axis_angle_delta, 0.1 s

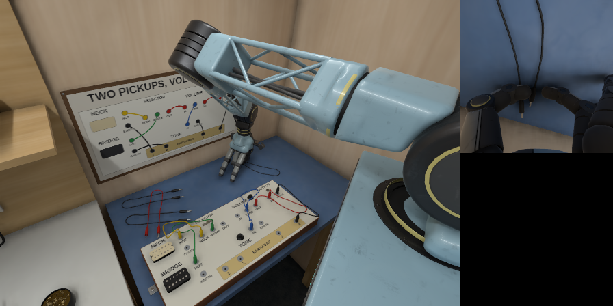R 622 -452 3, 1 0 -100, 2 100 0, 18, tips 0 -22 157, 30 124 157, 0 20 160, -30 125 157. Base. Camera 182 341 724, 44 -68 -59, -84 -55 2

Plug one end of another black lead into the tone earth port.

position: -0.2 -0.3 -0.1; rotation: 0.87 0.47 -0.13 0.3; gripper: 1.9; thumb: 0.0 -0.1 0.2; index: 0.0 0.0 0.0; middle: 0.0 0.0 0.1; ring: 0.0 0.1 0.0
base: 0.0 0.0 0.0
